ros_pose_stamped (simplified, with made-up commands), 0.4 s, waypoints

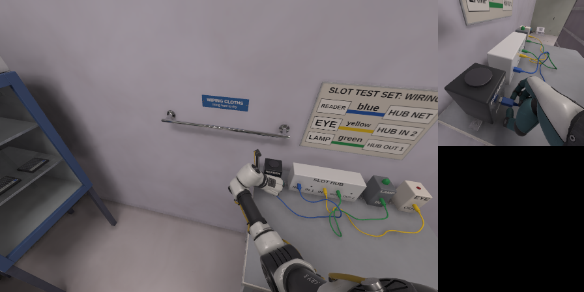R 486 -460 44, 40 -30 -87, -58 -81 1, 10, tips 16 29 107, 18 63 108, 6 45 63, -10 44 55, -22 42 50. Base. Camera 76 -36 706, 73 -29 -62, -37 -93 0
pose: {position: {x: 0.4861, y: -0.4600, z: 0.0441}, orientation: {x: 0.920, y: -0.294, z: 0.246, w: 0.082}}
gripper: {position: 0.0098}
thumb: {thumb_x: 0.0161, thumb_y: 0.0292, thumb_z: 0.1068}
index: {index_x: 0.0180, index_y: 0.0628, index_z: 0.1082}
middle: {middle_x: 0.0065, middle_y: 0.0451, middle_z: 0.0628}
ring: {ring_x: -0.0101, ring_y: 0.0435, ring_z: 0.0555}
little: {little_x: -0.0222, little_y: 0.0424, little_z: 0.0503}
base: {forward: 0.0000, left: 0.0000, turn_left: 0.000}

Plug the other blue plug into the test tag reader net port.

pose: {position: {x: 0.4768, y: -0.4537, z: 0.0433}, orientation: {x: 0.920, y: -0.293, z: 0.246, w: 0.081}}
gripper: {position: 0.0096}
thumb: {thumb_x: 0.0171, thumb_y: 0.0298, thumb_z: 0.1058}
index: {index_x: 0.0180, index_y: 0.0641, index_z: 0.1077}
middle: {middle_x: 0.0065, middle_y: 0.0427, middle_z: 0.0709}
ring: {ring_x: -0.0101, ring_y: 0.0405, ring_z: 0.0595}
little: {little_x: -0.0220, little_y: 0.0407, little_z: 0.0548}
base: {forward: 0.0004, left: 0.0002, turn_left: 0.000}
